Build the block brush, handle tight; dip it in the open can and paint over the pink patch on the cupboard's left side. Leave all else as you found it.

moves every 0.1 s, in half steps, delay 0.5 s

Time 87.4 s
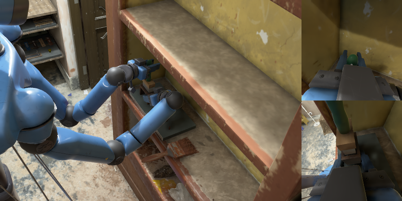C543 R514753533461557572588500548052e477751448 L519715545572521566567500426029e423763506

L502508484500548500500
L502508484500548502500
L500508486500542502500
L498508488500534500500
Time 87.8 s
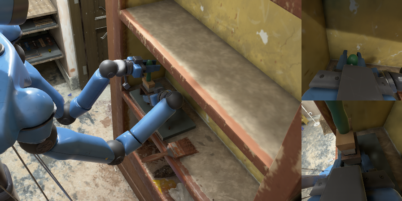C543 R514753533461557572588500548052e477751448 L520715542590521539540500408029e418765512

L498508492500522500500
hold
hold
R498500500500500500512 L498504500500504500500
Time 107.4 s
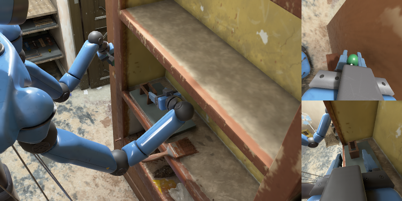C543 R521731515462538584591500541064e482752437 L466772620536587535585454526029e404763544

L500536494
hold
L500498496
L502476496
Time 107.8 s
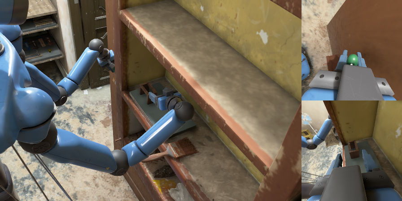C543 R521731515462538584591500541064e482752437 L466783620536587535585454526029e402765540

L502458496
L500450496
L500448498
L500446498
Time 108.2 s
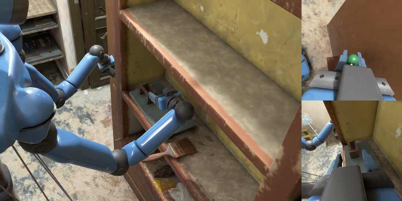C543 R521731515462538584591500541064e482752437 L466791619536587535585454526029e400767538

L500448496
L500448496
L500448496
L500446498
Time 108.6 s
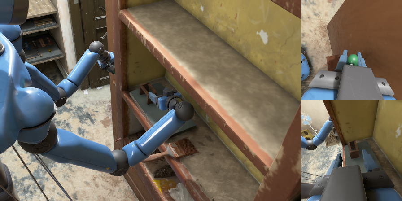C543 R521731515462538584591500541064e482752437 L466783619536586535585454526029e401765540

L500450502
L489460518
L481470531
L479480531
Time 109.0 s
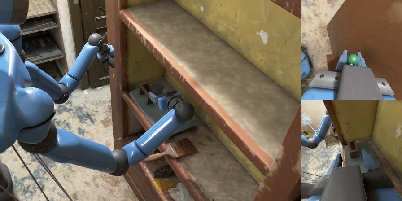C543 R521731515462538584591500541064e482752437 L466772619536586535585454526029e404763543

L485488524
L492494512
hold
L500498498
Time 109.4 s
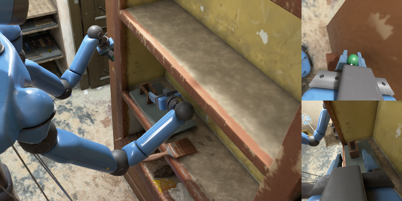C543 R521731514462538584591500541064e482752437 L465762620536587535585454526029e407759548

L500498498
hold
L496500498502504498500
L494502496506510498500
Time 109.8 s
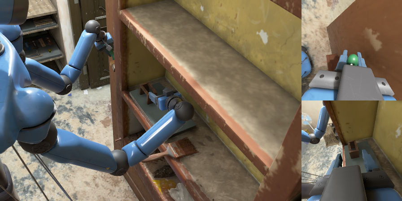C543 R521731515462538584591500541064e482752437 L462759626536587534585454526029e407757552

L490506492510516500500
L484508486514524500500
L483510479518530501500
L485510476520530499500
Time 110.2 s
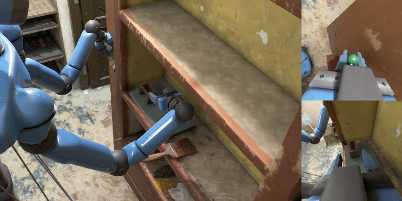C543 R521731514462538584591500541064e482752437 L462759626536587535585454526029e407757552

L487512474520530499500
L487512470522530499500
L487512468522528499500
L485514468522528499500
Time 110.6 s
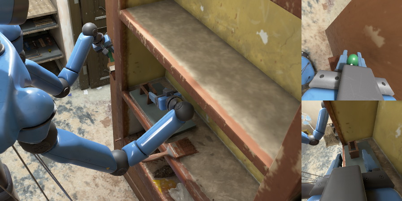C543 R521731515462538584591500541064e482752437 L460761624541584537587453512029e403760549

L485514466522528499500
L487514464524526499500
L487514466524526499500
L485514468524526499500
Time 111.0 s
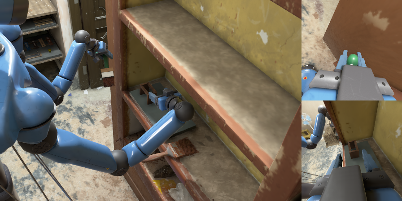C543 R521731514462538584591500541064e482752437 L457764619550577540586453483029e396767540

L485512470524526499500
L485512470526526499500
L485514470526524499500
L483514469526524499500
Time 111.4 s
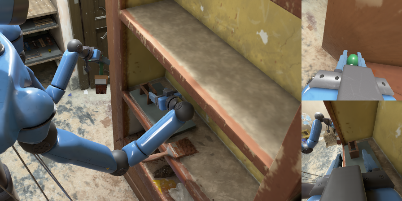C543 R521731515462538584591500541064e482752437 L454767611559569542580457457029e388772528

L485512470526524499500
L485512470528524499500
L485512470528522499500
L483514469528522497500
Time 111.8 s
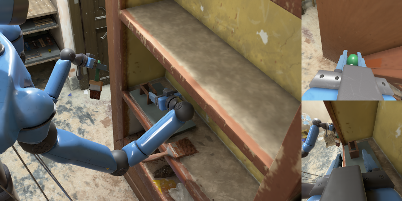C543 R521731514462538584591500541064e482752437 L451770604569560541568468434029e382775517

L485512472524518497500
L489508480518514499500
L494504488512508500500
hold
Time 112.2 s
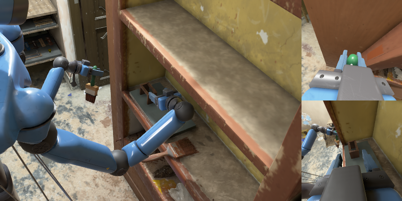C543 R521731514462538584591500541064e482752437 L447773598577550540554483418029e376775506

hold
hold
L504492492500504500500
L508482484500510500500
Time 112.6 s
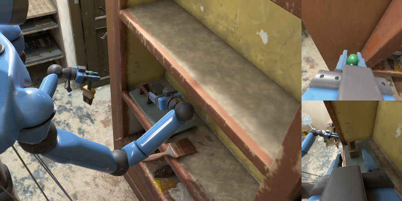C543 R521731514462538584591500541064e482752437 L444776592583541537542498409029e374775497

L519466471500518500500
L529450455502526498500
L538438441502532494500
L542428431502534492500
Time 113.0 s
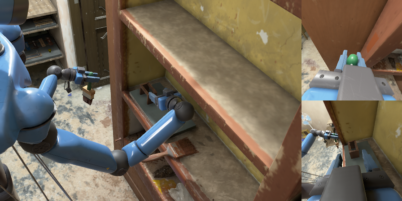C543 R521731515462538584591500541064e482752437 L444776592584540537541500409029e374775496

L544424423502536492500
L544422421502534490500
L544422421502532490500
L546422421502532490500
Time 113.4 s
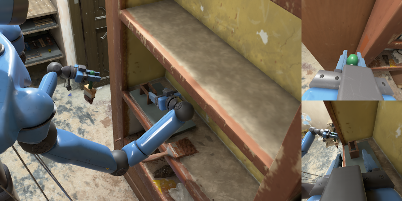C543 R521731514462538584591500541064e482752437 L448769585588539527529500404029e374775498

L548422423502532490500
L548422425500532490500
L550422429498528490500
L554422434498524492500
